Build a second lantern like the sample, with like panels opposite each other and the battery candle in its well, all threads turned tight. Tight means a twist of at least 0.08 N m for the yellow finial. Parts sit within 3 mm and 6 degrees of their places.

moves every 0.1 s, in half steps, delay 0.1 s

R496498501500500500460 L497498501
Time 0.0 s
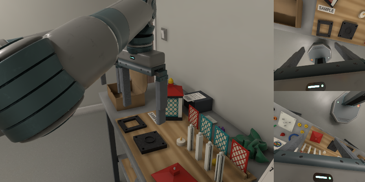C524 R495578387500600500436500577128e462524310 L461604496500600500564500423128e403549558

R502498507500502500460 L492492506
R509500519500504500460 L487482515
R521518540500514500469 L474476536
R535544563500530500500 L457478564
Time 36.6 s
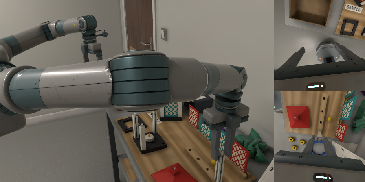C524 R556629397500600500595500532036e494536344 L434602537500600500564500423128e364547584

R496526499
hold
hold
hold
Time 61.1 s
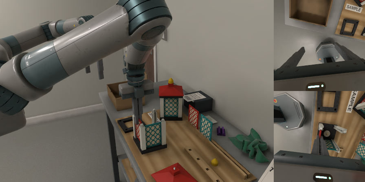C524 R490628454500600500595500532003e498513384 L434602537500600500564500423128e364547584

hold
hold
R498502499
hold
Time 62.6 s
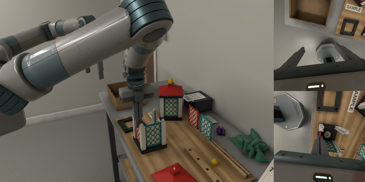C524 R490630454500600500595500532003e499514384 L433602537500600500564500423128e364547584

hold
hold
R498494499
R498482499
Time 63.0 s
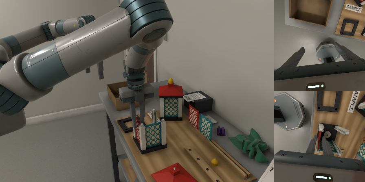C524 R490630454500600500595500532024e499514384 L433602537500600500564500423128e364547584

R498462499
R498432499
R506408495
R534402483
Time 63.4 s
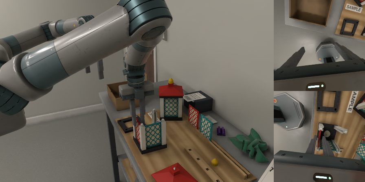C524 R490624454500600500595500532024e497510381 L434602537500600500564500423128e364547584

R568416471
R600444460e497518436
R620470451e504532445
R629488448e508540452
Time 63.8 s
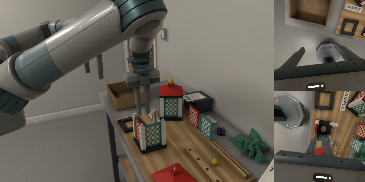C524 R500612450500600500595500532024e495510371 L433602537500600500564500423128e364547584

R632496445
R634498445
R634496445
R632498445
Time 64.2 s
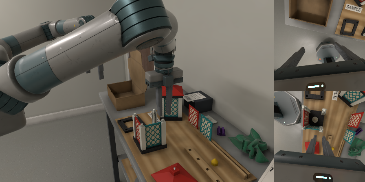C524 R521612442499600500595501532024e496515365 L434602537500600500564500423128e364547584

R630498446499498497500
R622498450
R610498455
R593498462e516528517
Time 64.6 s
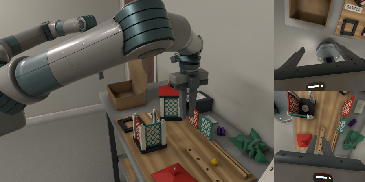C524 R541612435499600500594501533024e498519365 L434602536500600500564500423128e364547584

R576496469
R555498477
R541496483
hold
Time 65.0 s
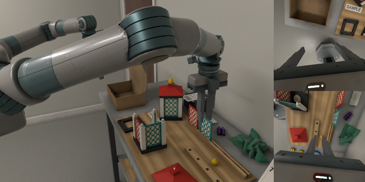C524 R553612430500600500594500533024e499522367 L434602536500600500564500423128e364547584

hold
hold
hold
hold
B502503500
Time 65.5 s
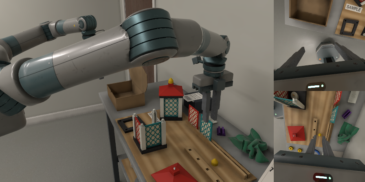C524 R555612429500600500594500533024e500523367 L434602537500600500564500423128e364547584

B509511500
B518522500
B526534500
B532543500
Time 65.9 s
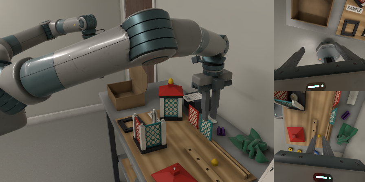C524 R555612435500600500594500533024e499523378 L434601543500600501564501423128e363548594

B537549500
R496496499 B540551501
B540550501
B537547500
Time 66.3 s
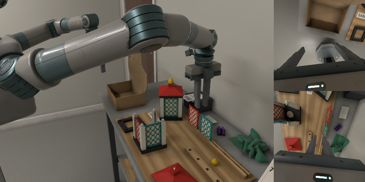C524 R554612463500600500594500533024e498523404 L432602570500600500564500423128e362547619

B533542500
B526535500
B519525500
B510513500
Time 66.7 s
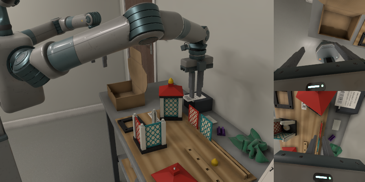C524 R553612483500600499594500533024e497523422 L431602591500600500564500423128e362547638

hold
hold
hold
hold
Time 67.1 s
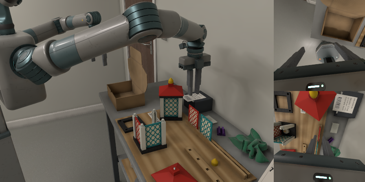C524 R553612484500600500594500533024e498523423 L431601592500600500564500423128e362547639

hold
hold
hold
hold
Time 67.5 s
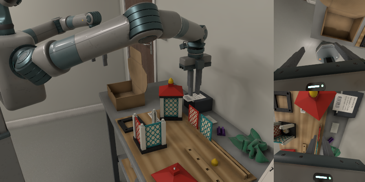C524 R553612486500600500594500533024e498523423 L431602593500600500564500423128e362547639

R497500497
R496510499
R499528497
R498552493
